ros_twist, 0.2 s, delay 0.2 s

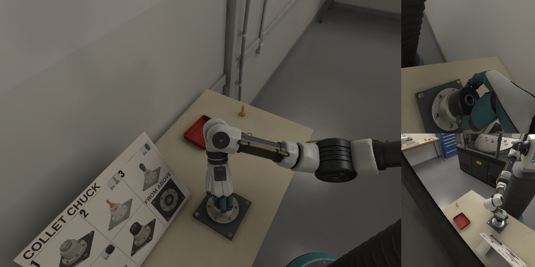R 548 -268 101, 0 0 -100, -4 100 0, 58, tips 15 10 124, 24 83 125, 6 83 125, -10 43 56, -22 42 51. Base. Camera 606 73 815, 1 -65 -76, -100 3 -3

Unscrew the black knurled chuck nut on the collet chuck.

twist: {linear: {x: -0.002, y: 0.000, z: -0.003}, angular: {x: -0.01, y: 0.02, z: -2.04}}
gripper: {position: 0.067}
thumb: {thumb_x: 0.000, thumb_y: 0.000, thumb_z: 0.000}
index: {index_x: 0.000, index_y: 0.000, index_z: 0.000}
middle: {middle_x: 0.000, middle_y: 0.000, middle_z: 0.000}
ring: {ring_x: 0.001, ring_y: -0.002, ring_z: 0.013}
little: {little_x: 0.000, little_y: -0.001, little_z: 0.014}
cmd_vel: {linear: {x: 0.000, y: 0.000}, angular: {z: 0.00}}
